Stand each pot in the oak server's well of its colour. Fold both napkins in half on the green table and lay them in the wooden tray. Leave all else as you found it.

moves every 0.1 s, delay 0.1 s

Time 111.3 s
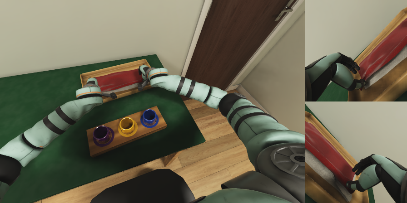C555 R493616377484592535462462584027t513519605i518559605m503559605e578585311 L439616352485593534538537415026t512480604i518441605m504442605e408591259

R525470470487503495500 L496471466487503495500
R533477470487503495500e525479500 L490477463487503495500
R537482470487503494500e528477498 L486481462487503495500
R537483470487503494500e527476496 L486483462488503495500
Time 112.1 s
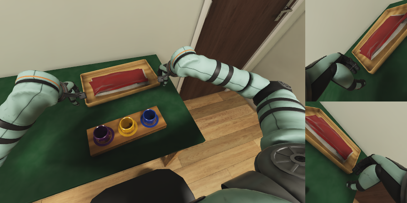C555 R518599353499600502467498594027t513520605i518559605m503559605e597568311 L432598323500600502533502406026t512480604i518441605m504442605e396589250

R502499499499500499500
L500498499499500500500
R500498499
hold
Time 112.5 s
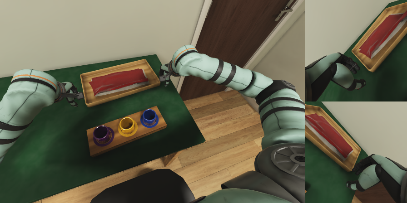C555 R519599353500600500467500594027t513520605i518559605m503559605e598567310 L432598322500600500533500405026t512480604i518441605m504442605e395588250

hold
hold
hold
hold
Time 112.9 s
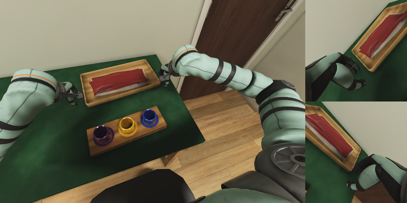C555 R519599352500600500467500594027t513520605i518559605m503559605e598567310 L432598322500600500533500405026t512480604i518441605m504442605e395588250

hold
hold
hold
hold
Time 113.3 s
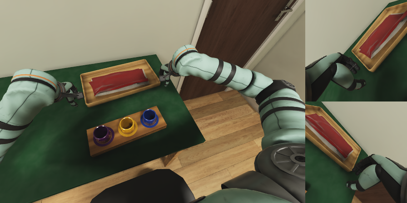C555 R519599352500600500467500594027t513520605i518559605m503559605e598567310 L432598322500600500533500405026t512480604i518441605m504442605e395588250

done
